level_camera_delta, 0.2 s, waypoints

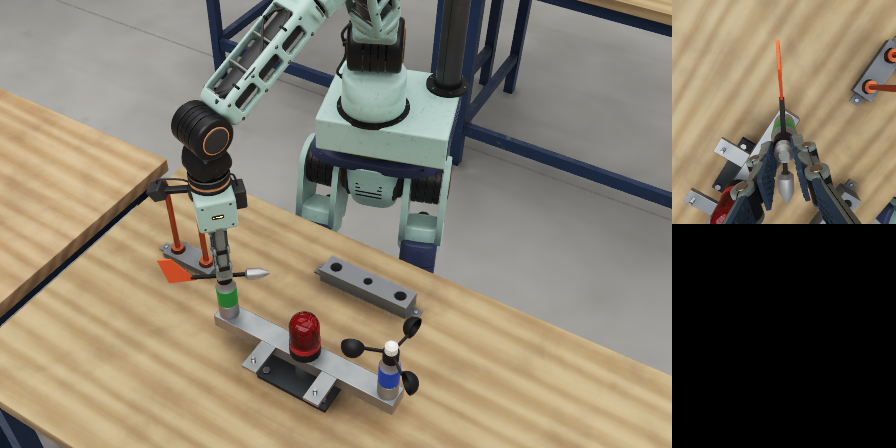R -189 970 881, 0 100 0, -29 0 96, 19. Base. Camera 1173, 0 71 71, 100 0 0

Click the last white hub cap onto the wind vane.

R500500500500500500519 B500500500
